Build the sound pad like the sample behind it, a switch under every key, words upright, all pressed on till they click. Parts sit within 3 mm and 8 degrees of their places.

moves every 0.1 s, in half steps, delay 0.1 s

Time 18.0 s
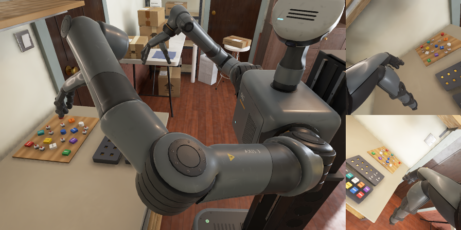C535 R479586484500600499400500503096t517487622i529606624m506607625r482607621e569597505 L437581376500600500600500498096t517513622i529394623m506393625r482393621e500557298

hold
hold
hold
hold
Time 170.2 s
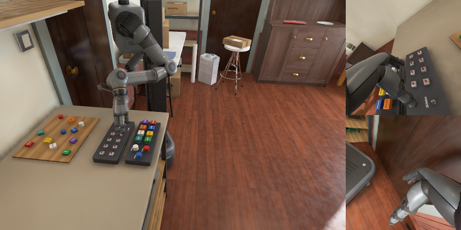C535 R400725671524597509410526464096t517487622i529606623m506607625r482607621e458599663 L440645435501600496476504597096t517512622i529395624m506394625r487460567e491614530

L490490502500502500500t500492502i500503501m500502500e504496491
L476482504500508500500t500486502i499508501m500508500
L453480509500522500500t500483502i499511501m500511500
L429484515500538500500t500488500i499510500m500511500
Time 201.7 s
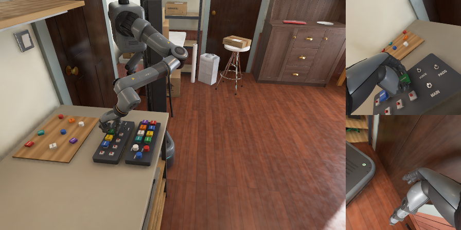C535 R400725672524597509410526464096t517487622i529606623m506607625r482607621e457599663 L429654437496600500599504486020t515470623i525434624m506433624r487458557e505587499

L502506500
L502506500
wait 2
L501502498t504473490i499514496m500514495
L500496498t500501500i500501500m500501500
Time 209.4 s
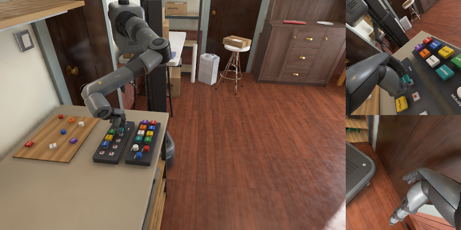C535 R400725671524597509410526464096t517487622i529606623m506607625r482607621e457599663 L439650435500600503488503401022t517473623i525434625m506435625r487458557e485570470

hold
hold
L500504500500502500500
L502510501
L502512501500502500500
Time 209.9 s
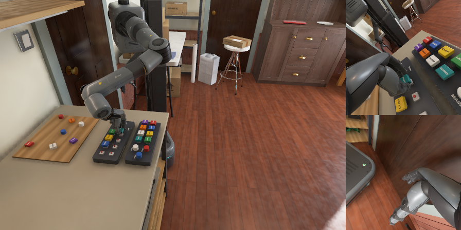C535 R400725671524597509410526464096t517487622i529606623m506607625r482607621e457599663 L439650435500600503487503401022t517473623i525434625m506435625r487458557e485571470

L500512502
L500510500
L500508500
hold
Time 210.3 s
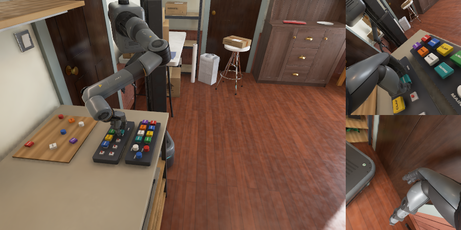C535 R400725671524597509410526464096t517487622i529606623m506607625r482607621e457599663 L439653435500600503487503401022t517473623i525434625m506435625r487458557e485572470

hold
Lt502474491i499513496m500512495r500500501
L500506500t505458480i498522492m500520490
L502510500t507450471i498527489m500525487
L502514500i498527488r500499499
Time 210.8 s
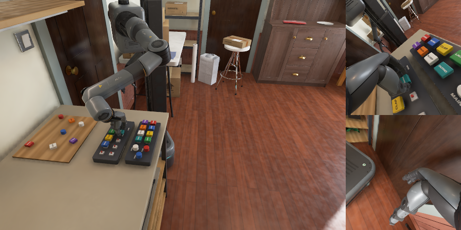C535 R400725671524597509410526464096t517487622i529606623m506607625r482607621e457599663 L439653435500600503487503401021t516472623i525435625m506435624r487458558e485572470

L502522500t509451471i498528488m500526486
L502530500
L501534498
L501534498
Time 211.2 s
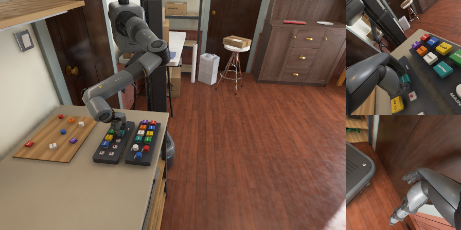C535 R400725672524597509410526464096t517487622i529606623m506607625r482607621e457599663 L440654435500600502487502401020t515471623i525435624m506435624r486457557e484573470

L503536497
L503534497
L502520500
L500508500
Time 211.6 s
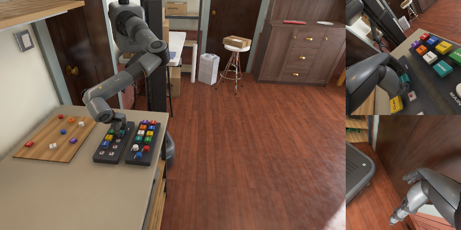C535 R400725672524597509410526464096t517487622i529606623m506607625r482607621e457599663 L440654435500600502486502401020t515471623i525435624m506435624r486457557e484573470

L500504500
L500504500
hold
hold
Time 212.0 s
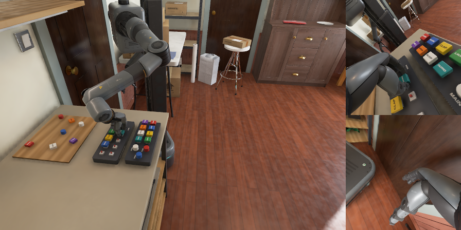C535 R400725671524597509410526464096t517487622i529606623m506607625r482607621e458599663 L440654435500600503487503401020t515471623i525435624m506435624r486457557e484573470

L498502500t504472490i499515496m500514495
L498498500t500499500i500501500m500501500
L498486500t500501500i500499500m500499500
L493472504t500501500i500498500m500499500
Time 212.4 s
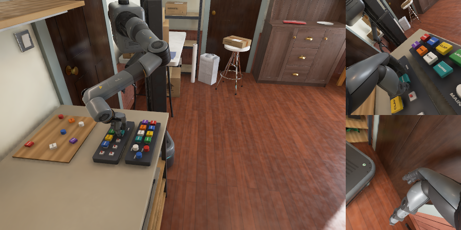C535 R400725671524597509410526464096t517487622i529606623m506607625r482607621e458599663 L440654435500600503487503401023t515473623i525434625m506434625r486457557e485572471

L472456513500492500500t500501499i500498499m500498499
L448452525500484500500t500502500i500497500m500498500e501482498
L424462535500476500500t501508500i501492500m500492500r500502504e492488492
L411474540500472500500t502506500i501494500m500494500r500503506
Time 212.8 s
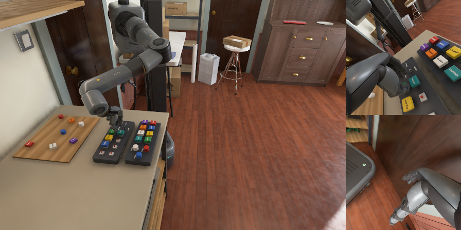C535 R400725671524597509410526464096t517487622i529606623m506607625r482607621e457599663 L432645439500600502495502400027t515475623i525432625m506432624r486457557e485569470

L405482541500470502500t502504500m500496500r500502507
L403488542500468502500r500500506
L403494544500468502500r500500504
L402498544500468502500
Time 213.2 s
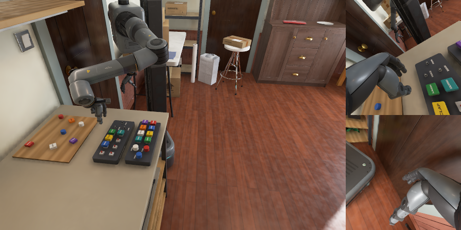C535 R400725671524597509410526464096t517487622i529606623m506607625r482607621e458599663 L411641448500600502518502402037t517480623i526426624m506427624r487459565e481571468

L402502544502468501500e470514487
L401506542500470502500r500500501
L401512542500470502500
L403516542500468502500
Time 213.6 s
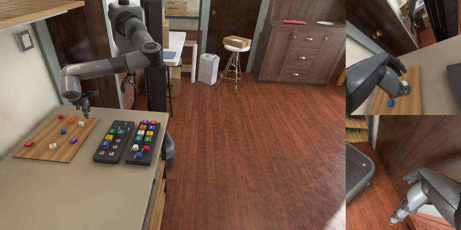C535 R400725671524597509410526464096t517487622i529606623m506607625r482607621e458599663 L390642457500600502539502408037t517480623i526426624m506427624r487460566e474575465

L408522538500470502500
L418528536499474502500
L435534528499480502500
L452536522500484502500
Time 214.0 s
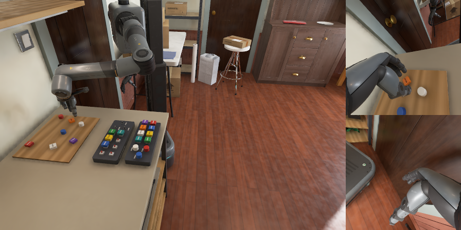C535 R400725671524597509410526464096t517487622i529606623m506607625r482607621e458599663 L371647465499600502557502418037t517480623i526426624m506427624r487460567e465582464

L472532511500490502500
L489524505
L496514501
hold
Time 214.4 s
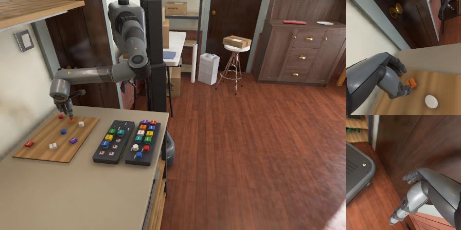C535 R400725671524597509410526464096t517487622i529606623m506607625r482607621e458599663 L366653467499600502562503422037t517480623i526426624m506427624r487460567e463586465

hold
hold
Le503510505
Le503538520
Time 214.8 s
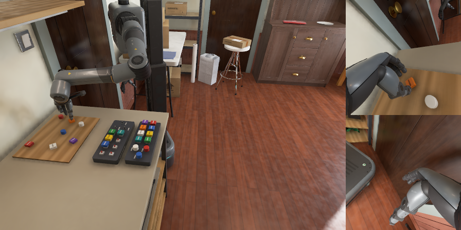C535 R400725671524597509410526464096t517487622i529606623m506607625r482607621e458599663 L366653467498600502562503422037t517480623i526426624m506427624r487460567e463587465

Le502560533
Le499566539
Le494566543
Le488564546
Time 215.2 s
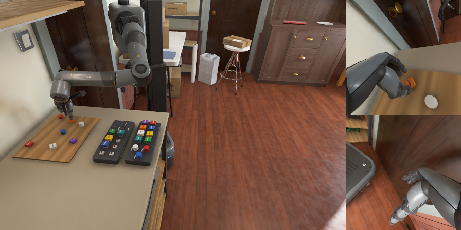C535 R400725671524597509410526464096t517487622i529606623m506607625r482607621e458599663 L366653467498600503562503422037t517480623i526426624m506427624r487460567e462601473

L500500498e483560547
L500498498498500500500e477558549
Le473552550
Le479532534
